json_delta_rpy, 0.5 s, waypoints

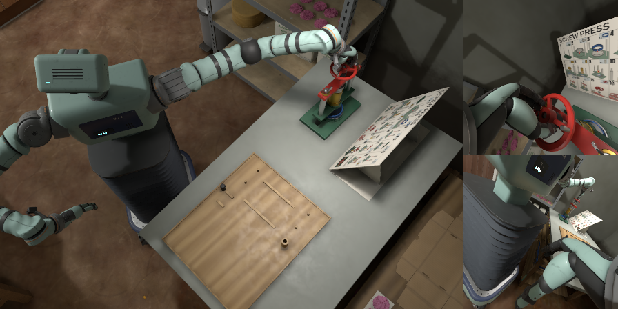R 311 -199 146, -27 0 -96, -25 97 7, 81, tips 13 -10 103, 18 89 104, 3 90 105. L 118 839 315, 0 1 -100, 17 -99 -1, 37, tips 12 -15 104, 18 -64 105, 4 -65 105. Base. Camera 898 264 1447, -45 7 -89, 28 96 -6

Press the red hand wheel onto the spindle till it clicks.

{"right": {"position": {"x": 0.2, "y": -0.1, "z": -0.1}}, "left": {"position": {"x": -0.2, "y": 0.1, "z": -1.0}, "rotation": {"roll": -0.1, "pitch": 0.0, "yaw": -2.5}, "grip": 0.33, "thumb": {"thumb_x": 0.2, "thumb_y": -4.8, "thumb_z": 0.0}, "index": {"index_x": -0.2, "index_y": 5.4, "index_z": 0.1}, "middle": {"middle_x": -0.6, "middle_y": 5.6, "middle_z": 0.7}}, "base": {"forward": -0.1, "left": 0.1, "turn_left": 0.0}}
